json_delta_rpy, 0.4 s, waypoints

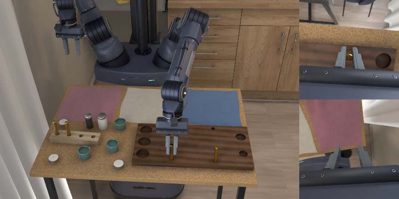R 291 -264 237, 9 -1 -100, -9 -100 0, 40. L 698 180 74, 35 -1 -94, -1 -100 0, 13. Base. Camera 1626 215 1026, -79 -9 -61, -9 100 -3

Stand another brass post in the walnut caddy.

{"right": {"position": {"x": 0.1, "y": 0.0, "z": 0.0}}, "left": {"position": {"x": -0.2, "y": 0.4, "z": -6.1}, "rotation": {"roll": -0.1, "pitch": 0.0, "yaw": 0.0}, "grip": 0.08}, "base": {"forward": 0.5, "left": -0.1, "turn_left": 0.0}}
